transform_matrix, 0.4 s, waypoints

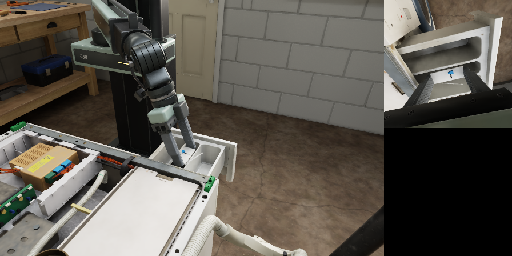R 479 534 -2, -1 35 -93, -100 0 1, 69. Camera 1009 766 426, -79 -32 -52, -39 92 2
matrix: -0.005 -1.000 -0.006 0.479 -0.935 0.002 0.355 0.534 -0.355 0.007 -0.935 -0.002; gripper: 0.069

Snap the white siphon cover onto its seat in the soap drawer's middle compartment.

matrix: -0.005 -1.000 -0.006 0.479 -0.935 0.002 0.354 0.534 -0.354 0.008 -0.935 -0.011; gripper: 0.059
